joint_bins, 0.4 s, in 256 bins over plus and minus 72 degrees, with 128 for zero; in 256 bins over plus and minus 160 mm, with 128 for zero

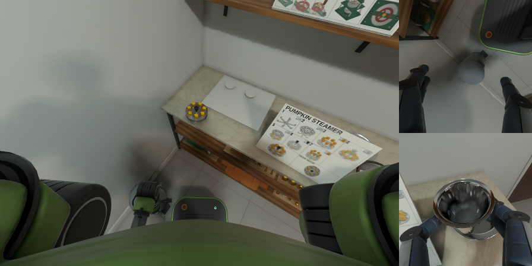R joints 95 23 87 70 -104 37, 228 -814 1037, 64 -58 -50, -67 -75 0, 56, tips 0 -38 145, 12 36 147, -12 35 146. L joints -3 -44 125 0 -105 9, 172 230 777, 28 9 -96, -96 -6 -28, 126, tips 0 75 145, 12 -74 147, -12 -74 147. Torso joints 656. Base. Camera 96 -1 1645, 50 1 -87, 3 -100 0

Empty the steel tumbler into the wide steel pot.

128 157 70 124 137 100 84 128 128 128 128 128 128 128 128 128 128 128 128 128 128 128 255 128 128 128 128 128 128 128 128 128 128 128 128 128
